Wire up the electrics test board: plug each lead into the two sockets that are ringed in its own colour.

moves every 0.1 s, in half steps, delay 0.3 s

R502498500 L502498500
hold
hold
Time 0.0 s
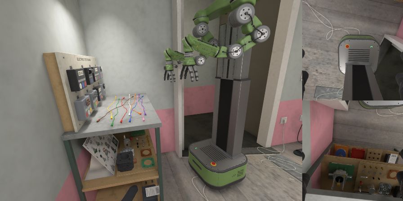C517 R541549586500600500532500405126t518426647i518574647m482574647r482426647e615509588 L565537499500600500468500595126t518574647i518426647m482426647r482574647e639496494

L502500499
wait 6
B502500501
B508500505
B517501510
B526502515
B534503519
R491504494 B540503523
B546504527
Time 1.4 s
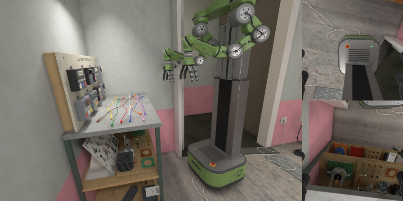C517 R536549581499600500534500406126t518426647i518574647m482574647r482426647e608509584 L562536495500600500466500594126t518574647i518426647m482426647r482574647e634496492

B550504530
B554504532
B557505533
B558505534
B558505534
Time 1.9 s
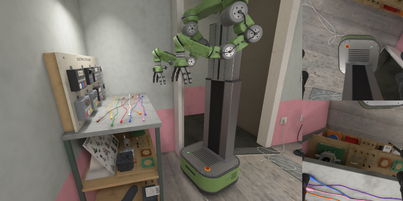C517 R508549557500600500544500410126t518426647i518574647m482574647r482426647e581509569 L543537474500600500456500590126t518574647i518426647m482426647r482574647e617496480

B556505534
B554505532
L506498501 B550504530
B545503526
B540503523
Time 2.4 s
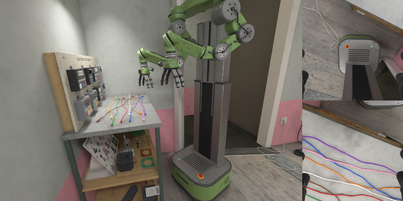C517 R477550523500600500556500417126t518426647i518574647m482574647r482426647e550509547 L523537445500600500444500583126t518574647i518426647m482426647r482574647e598496463

B533503519
B525502515
B517501510
B508500505
hold
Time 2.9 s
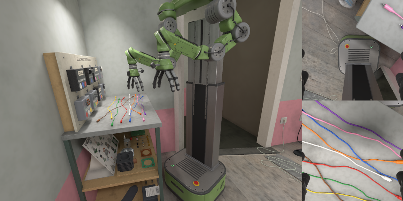C517 R463550503500600500562500421126t518426647i518574647m482574647r482426647e533509530 L515537429500600500438500579126t518574647i518426647m482426647r482574647e587496450

hold
hold
hold
hold
hold
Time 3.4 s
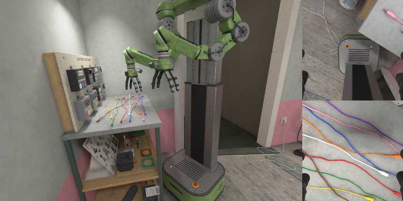C517 R463549502500600500562500422126t518426647i518574647m482574647r482426647e531509529 L515536429500600500438500578126t518574647i518426647m482426647r482574647e585496449

hold
hold
hold
hold
R502498500e498502500 L502506500e498506500
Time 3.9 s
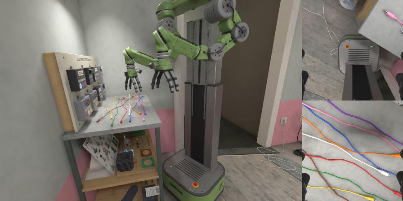C517 R462549501500600500562500422126t518426647i518574647m482574647r482426647e530509528 L514537428500600500438500578126t518574647i518426647m482426647r482574647e585496449

Re496506499 L500514500e498514500
Re497508497 L500516500e499518498
R502500500e499506498 L502512500e500514498
hold
Re499500498 Le500502498
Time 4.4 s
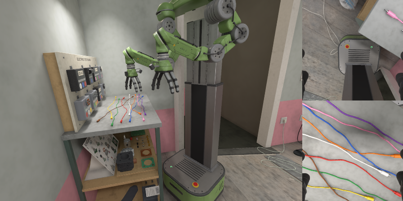C517 R462549501500600500562500422126t518426647i518574647m482574647r482426647e530510528 L514539428500600500438500578126t518574647i518426647m482426647r482574647e585498449

hold
hold
hold
hold
L502500500
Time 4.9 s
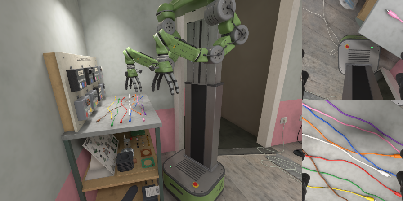C517 R462549501500600500562500422126t518426647i518574647m482574647r482426647e530510528 L514540428500600500438500578126t518574647i518426647m482426647r482574647e585499449

L502502500
hold
hold
L502498500
Le498506500
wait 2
R492500516500516500500t500503500i500497500m500497500r500503500e498490500 L516498463500486500500
